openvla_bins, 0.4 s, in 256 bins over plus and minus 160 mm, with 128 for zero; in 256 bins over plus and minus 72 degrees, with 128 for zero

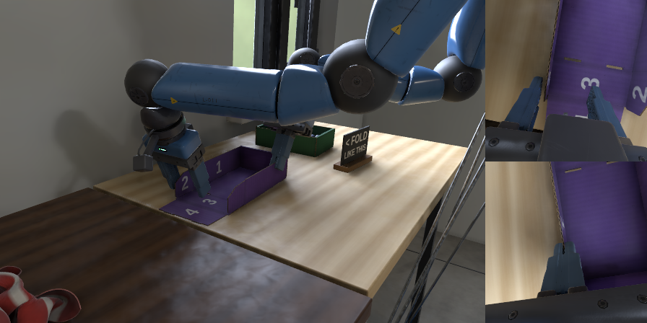R 74 5 901, -28 96 -9, -85 -20 49, 1. L -103 43 810, 20 74 64, 85 20 -49, 60. Base. Camera 1061, 3 -95 -32

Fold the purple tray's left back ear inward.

128 128 128 128 128 128 0 160 126 138 128 128 128 163 128 128 128
